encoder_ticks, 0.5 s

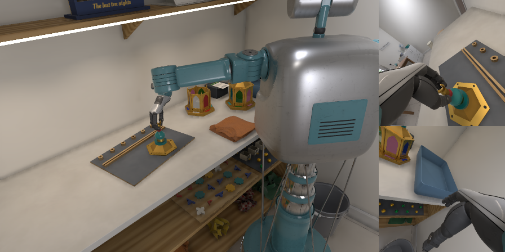R joints 10 26 -5 139 19 -101 23, 399 -253 142, 0 0 -100, 100 0 0, 96, tips 15 -12 123, 21 106 124, 4 106 125. L joints 103 100 -116 106 70 -108 159, 206 601 130, 0 0 -100, 89 -46 0, 22, tips 15 -28 124, 21 -66 126, 4 -65 125. Torso joints 349. Base. Camera -878 512 733, 87 -4 -50, -8 -100 -6
2161,2339,1986,3628,2259,894,2308,96,15,-12,123,21,106,124,4,106,125,3220,3191,728,3251,2849,825,3857,22,15,-28,124,21,-66,126,4,-65,125,349,0,0,2048

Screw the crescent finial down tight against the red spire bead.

2161,2339,1986,3628,2259,894,2308,96,15,-12,123,21,106,124,4,106,125,3220,3191,729,3250,2852,825,3855,12,15,-33,124,21,-60,125,4,-60,125,349,0,0,2048
